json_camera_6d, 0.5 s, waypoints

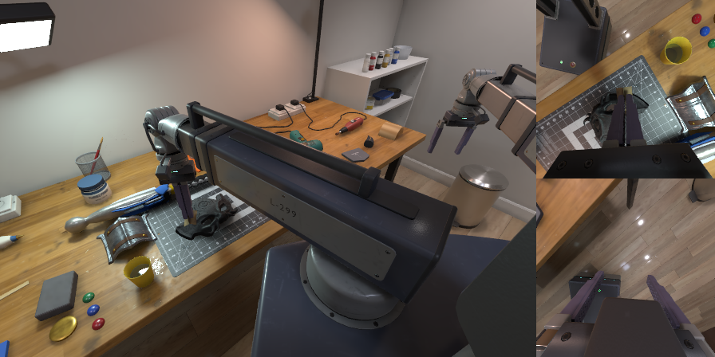R 622 -101 859, 2 79 62, 99 6 -11, 80. L -208 91 632, 7 90 43, -98 14 -13, 2. Camera 1313, -2 -79 -62
{"right": {"position": [0.622, -0.101, 0.859], "rotation": [0.119, -0.614, 0.781, 0.993, 0.058, -0.105], "gripper": 0.080}, "left": {"position": [-0.208, 0.091, 0.632], "rotation": [0.183, 0.410, -0.893, -0.980, 0.145, -0.135], "gripper": 0.002}}

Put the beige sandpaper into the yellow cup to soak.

{"right": {"position": [0.622, -0.101, 0.859], "rotation": [0.119, -0.614, 0.781, 0.993, 0.058, -0.106], "gripper": 0.080}, "left": {"position": [-0.314, 0.162, 0.543], "rotation": [0.183, 0.406, -0.895, -0.981, 0.138, -0.138], "gripper": 0.005}}
